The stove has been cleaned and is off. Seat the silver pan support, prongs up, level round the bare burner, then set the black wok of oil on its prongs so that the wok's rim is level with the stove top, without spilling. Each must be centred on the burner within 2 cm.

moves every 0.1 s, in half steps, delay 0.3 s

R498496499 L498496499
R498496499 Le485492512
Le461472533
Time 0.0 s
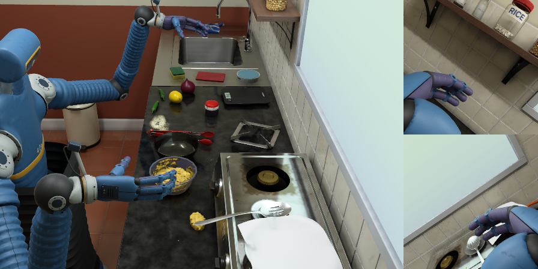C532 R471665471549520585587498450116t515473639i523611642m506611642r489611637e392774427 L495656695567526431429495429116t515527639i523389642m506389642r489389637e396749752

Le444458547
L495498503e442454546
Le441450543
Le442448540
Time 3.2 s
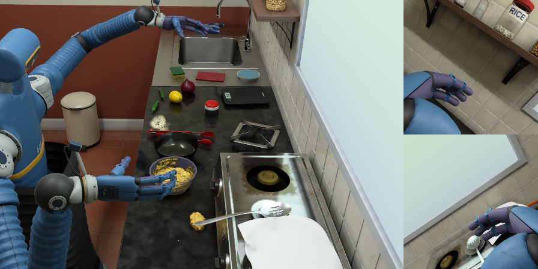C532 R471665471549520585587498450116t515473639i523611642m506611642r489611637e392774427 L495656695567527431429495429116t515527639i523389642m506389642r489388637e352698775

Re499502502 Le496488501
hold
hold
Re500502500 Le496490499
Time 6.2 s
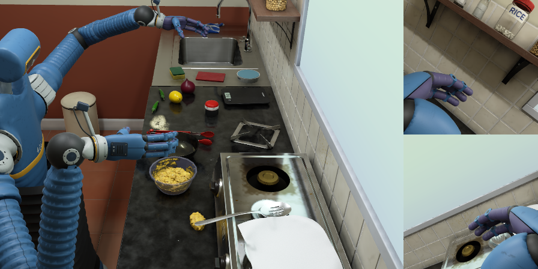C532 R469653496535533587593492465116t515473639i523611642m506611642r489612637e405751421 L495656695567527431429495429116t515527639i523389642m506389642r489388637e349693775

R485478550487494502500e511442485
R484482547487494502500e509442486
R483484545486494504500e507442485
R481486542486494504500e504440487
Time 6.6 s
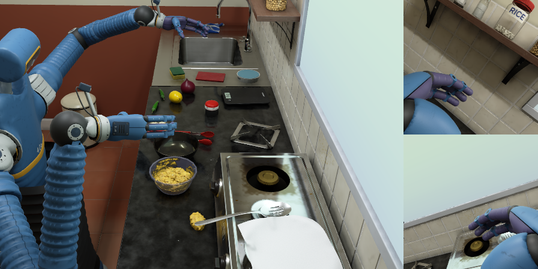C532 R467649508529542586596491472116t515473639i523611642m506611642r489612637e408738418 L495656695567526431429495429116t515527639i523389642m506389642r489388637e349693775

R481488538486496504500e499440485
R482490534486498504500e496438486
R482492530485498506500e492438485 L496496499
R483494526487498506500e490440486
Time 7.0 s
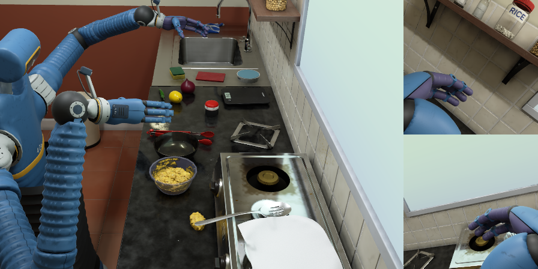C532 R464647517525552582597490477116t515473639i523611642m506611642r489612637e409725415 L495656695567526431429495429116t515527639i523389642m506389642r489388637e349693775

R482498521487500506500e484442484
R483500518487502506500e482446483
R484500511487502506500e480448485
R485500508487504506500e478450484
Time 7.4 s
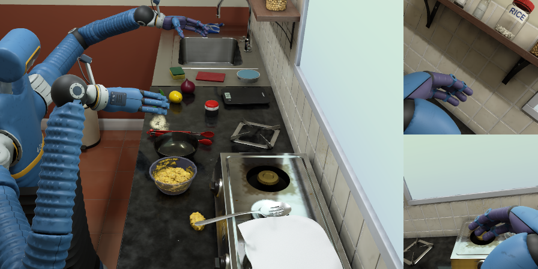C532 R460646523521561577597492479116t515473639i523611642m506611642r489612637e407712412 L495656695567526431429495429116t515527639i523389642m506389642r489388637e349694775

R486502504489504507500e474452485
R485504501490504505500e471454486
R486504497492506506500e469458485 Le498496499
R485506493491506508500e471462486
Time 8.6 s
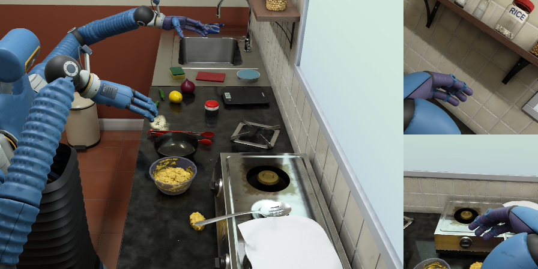C532 R453652522518578561595502470116t515473639i523611642m506611642r489612637e389685404 L495656695567527431429495429116t515527639i523389642m506389642r489388637e349693775

R491504482498506506500e477490492
R491504482498506506500e479492493
R491504484499504504500e479492495
R492504487499504504500e479494493
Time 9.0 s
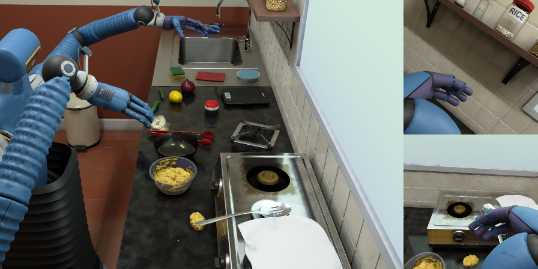C532 R451653519518579558594505465116t515473639i523611642m506611642r489612637e383682402 L495656695567526431429495429116t515527639i523389642m506389642r489388637e349693775

R492502487499504504500e485496495
R493500489501504504500e487496496
R495500490e488496498
R494500492499502502500e491498497
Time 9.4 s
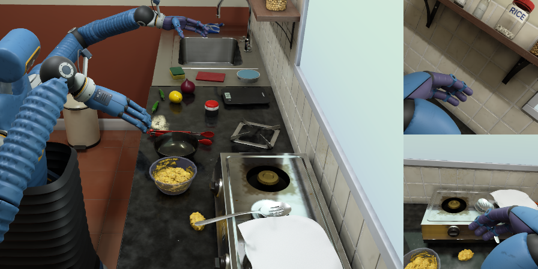C532 R450655516517580557592508462116t515473639i523611642m506611642r489612637e379681401 L495656695567527431429495429116t515527639i523389642m506389642r489388637e349693775

R496500494
R496500494500502500500
hold
hold
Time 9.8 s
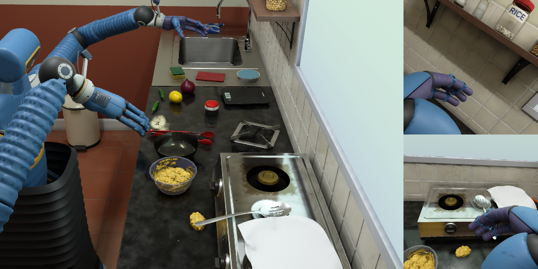C532 R449655514516581557591509460116t515473639i523611642m506611642r489612637e377680400 L495656695567526431429495429116t515527639i523389642m506389642r489388637e349693775

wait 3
R496496499
R494494498
hold
hold
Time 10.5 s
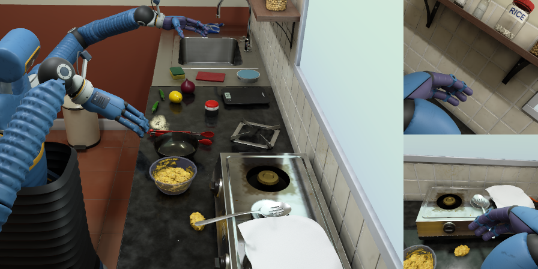C532 R449656514517581556591509460116t515473639i523611642m506611642r489612637e376680400 L495656695567527431429495429116t515527639i523389642m506389642r489388637e349693775

R500498500
R507502511500502500500t500503501i500496500m500496500r500496500 L506500496504504499500t500497501i500504500m500504500r500504500
R516508527498506499500t500506502i500493500m500493500r500493500 L513504492511506499500t500494502i500507500m500507500r500507500
R532516549496510501500t500509502i500490500m500490500r500490500 L526512486522512499500t500491502i500510500m500510500r500510500
R545524568494514500500t500510501i500490500m500490500r500490500e578462539 L539518479530518498500t500490501i500510500m500510500r500510500
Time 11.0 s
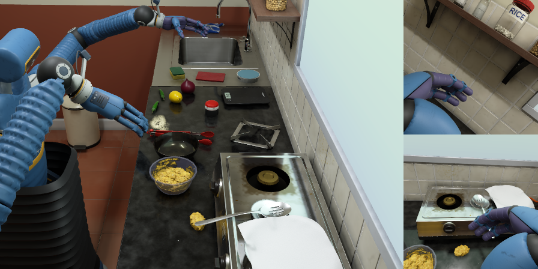C532 R449655514517581556591509459116t515473639i523611642m506611642r489611637e377680400 L495656695567527431429495429116t515527639i523389642m506389642r489389637e349693775

R558530585492518497500t500508503i500490500m500490500r500490500e594452553 L551524475537522498500t500492503i500510500m500510500r500510500
R563532595492520497500t500509501i500490500m500490500r500490500e608448568 L555526470541524497500t500491501i500510500m500510500r500510500
R563534600491522497500t500511500i500490500m500489500r500490500e617450580 L558526467544526496500t500489500i500510500m500511500r500510500
R563534600491522497500t500512499i500490500m500489500r500489500e613450589 L558528465546528495500t500495498i500511500m500511500r500511500
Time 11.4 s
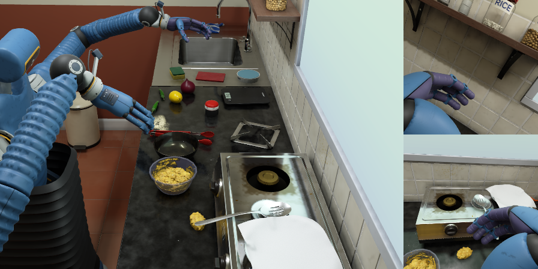C532 R457660525521583552587508452098t515485641i523598642m506598642r490599637e392672408 L501660692560538430422508437098t515515641i523402642m506402642r490401637e356689774

R566534598493522496500t500503499i500490500m500489500r500489500 L558530465544528494500t500497499i500511500m500511500r500511500
R567534596493520496500t500503500i500489500m500490500r500489500 L556528464543528491500t499495500i500510500m500510500r500511500e563464475
R565536596491520495500t500504498i500489500m500490500r500490500 L557528462543528491500i500510500m500510500r500510500e564466473
R564534598491520495500t500507499i500489500m500490500r500490500e576440612 L557528462544530489500t500492500i500510500m500510500r500510500
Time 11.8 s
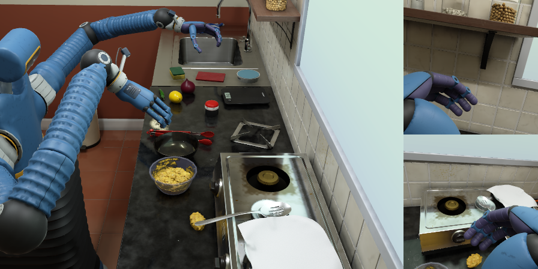C532 R472668546530585543579503439072t515497643i523584642m506584642r490585637e415662426 L514668685548559435412526459075t515506643i523416642m506416642r490415637e369682770

R565534600493522496500t500506501i500490500m500489500r500490500e553410619 L557530462542530489500t500494501i500511500m500511500r500510500
R564530598491522495500t500508501i500495500m500495500r500495500e546412625 L555530464542530489500t500493501i500505500m500505500r500505500
R564534598492520493500t500510501i500495500m500495500r500495500e543422635 L555530464541532486500t500490501i500505500m500505500r500505500
R567536596492520493500t500511501m500497500e543440641 L557532462539532484500t500489501i500503500m500503500
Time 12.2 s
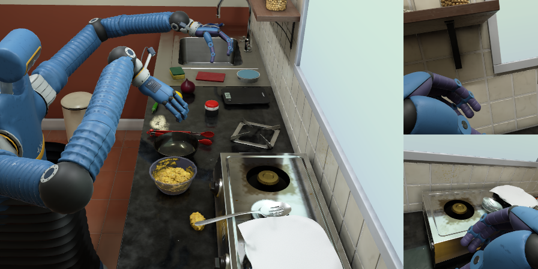C532 R487676566537587533569497428055t515500643i523570642m506571642r490571637e431649450 L526676679539575446409540489054t515499643i523430642m506430642r490429637e382676764

R567534596492520493500t500511501m500497500r500497500e536442649 L557532462538532481500t500489501i500503500r500503500
R567534596492520493500t500503500i500498499e539464653 L555536462536534481500t500498501i500502500m500502500
R565532596492520491500t500510501i499493498m500496499e528464660 L553538461536534481500t500490501i499507498m500504499
R565542596494520494500t500501500i500500501m500499500e528482661 L553546461536534481500t500498500i501500500m501500500
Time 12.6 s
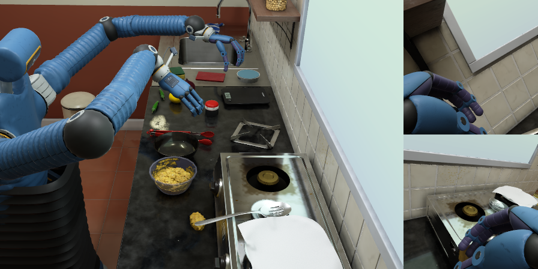C532 R501684587545587521557490419036t515513644i523564642m506564642r490565637e439635479 L538684673536585461415547522036t515487644i523436642m506436642r490435637e396674757

R563546593494518494500t500501500i500501501 L555550462536534481500t500498499i500498500m500499500
R563554589492518493500t500500499i501503501m500502501 L557558462534534480500t500499499i500499500m500499500
R558568583492516493500m500501500 L558572460534534480500t500499499i500499500m500499500
R553576579494516492500i500501500 L558582460532534479500t500499500
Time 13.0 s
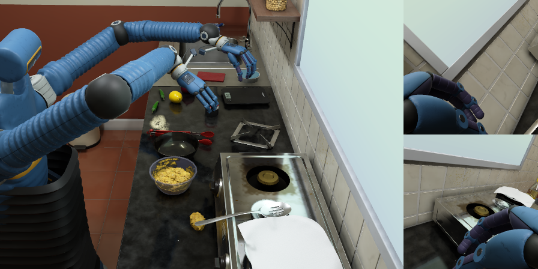C532 R515692607550586509544483412027t515519645i523561642m506561642r490564637e445630510 L550694666540588474431547555027t515480645i523439642m506438642r490436637e410678750

R548586571496514494500e556614603 L553586463530532481500t500501500e563556458
R542592563496512494500e569660578 L549586468525528481500e554556459
R536594550497508495500e562670561 L541578472523524482500e547556461
R528586541497508495500e541658554 L534572474518520485500e542554464
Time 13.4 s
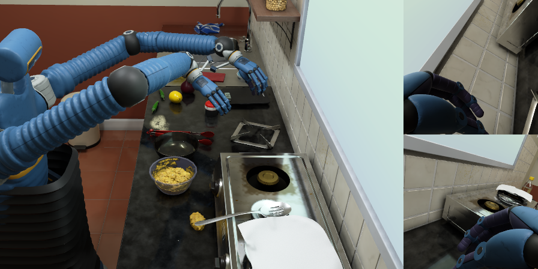C532 R528707624555584498533476409026t515521644i523563642m506563642r490564637e453644536 L563710659547587485453539579027t515479644i523438642m506437642r490436637e423688741

R520560528 L523546482512514489500
R511540518499504497500 L513528487508510494500
R504514506e506544521 L504510495
Re506536508
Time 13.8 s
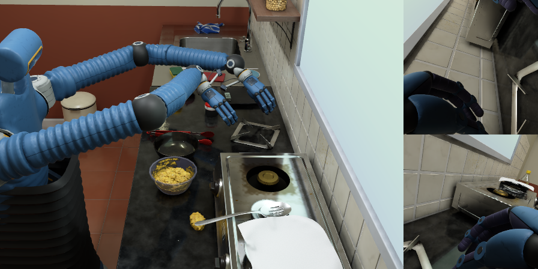C532 R535726635556582492526473407026t515521644i523563642m506563642r490564637e462673546 L573727654554584489472531591028t515480644i523437642m506437642r490436637e430697735

hold
L499494497501500498500
hold
hold
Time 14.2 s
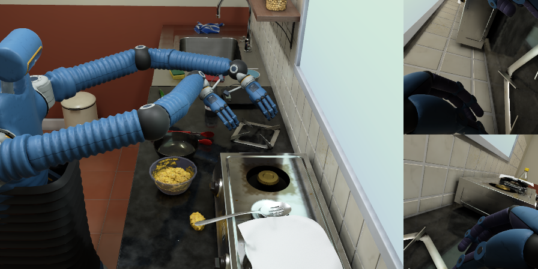C532 R537730636557582491525472407026t515521644i523563642m506563642r490564637e463677547 L574730654555583489475529592028t515480644i523437642m506437642r490436637e431698734

L499494497
hold
L497492495
L496490494
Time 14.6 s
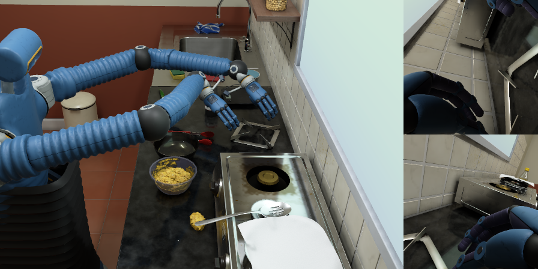C532 R537730636557582491525472407026t515521644i523563642m506563642r490564637e463677547 L574730654555583489475529593028t515480644i523437642m506437642r490436637e431698734

hold
hold
hold
R503506499t499500500i500499500r500497500 L502508501t500498500i500502500m500503500r500503500
R506518500t500505500i500497499m500499499 L506520502t500496500i500501500m500501500
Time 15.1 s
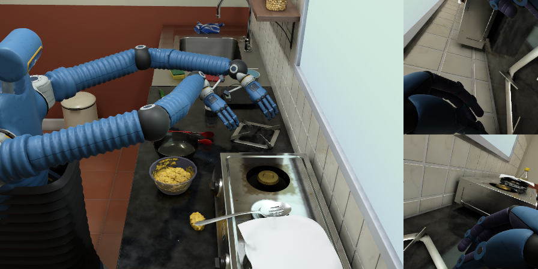C532 R537730636557582491525472407026t515521644i523563642m506563642r490564637e463677547 L574729653555583489475529593028t515480644i523437642m506437642r490436637e431698734

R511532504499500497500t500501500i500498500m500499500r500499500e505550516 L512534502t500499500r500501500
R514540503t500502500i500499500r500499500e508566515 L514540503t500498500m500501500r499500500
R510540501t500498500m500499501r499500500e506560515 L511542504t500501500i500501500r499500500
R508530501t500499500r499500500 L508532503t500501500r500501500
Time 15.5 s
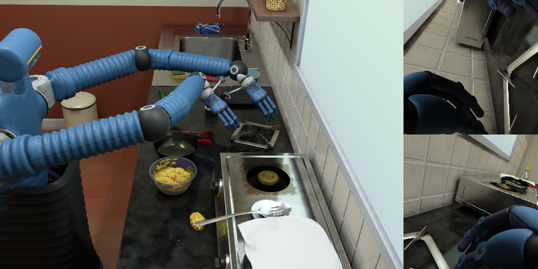C532 R538733637557582491525472407023t515524644i523561642m506562641r490561637e463681548 L575732654555583489475529593024t515477644i523439642m506438642r490439637e432701733

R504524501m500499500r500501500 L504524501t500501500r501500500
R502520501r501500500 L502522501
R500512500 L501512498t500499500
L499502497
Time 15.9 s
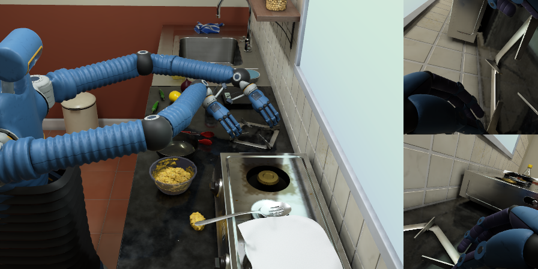C532 R541741638557581490524472407023t515523644i523561642m506561642r489561637e464689550 L578741655555583489475529593023t515478644i523439642m506439642r489439637e433705732

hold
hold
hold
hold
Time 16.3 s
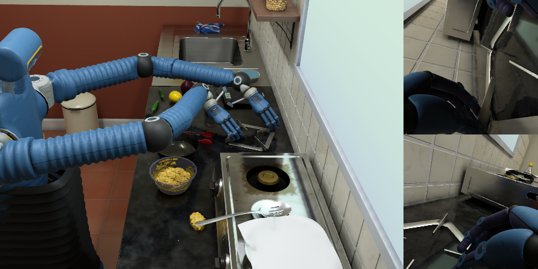C532 R541744638558581490524472407023t515523644i523561642m506561642r490561637e464690550 L578744655555583489475529593023t515478644i523439642m506439642r490439637e433707731

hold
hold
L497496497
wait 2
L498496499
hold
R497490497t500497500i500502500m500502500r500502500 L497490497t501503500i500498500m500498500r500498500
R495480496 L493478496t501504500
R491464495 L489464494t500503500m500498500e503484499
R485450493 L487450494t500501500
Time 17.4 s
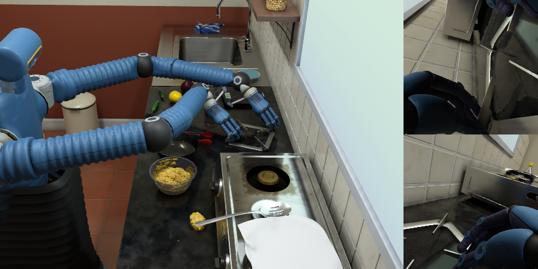C532 R541743638558581490524472407024t515522644i523561642m506561642r490562637e464690550 L578744655555583489475529593024t515478644i523439642m506439642r490438637e433707731

R486450491 L487448494
R490458492 L489456494
R493474496 L491474495
L495488496
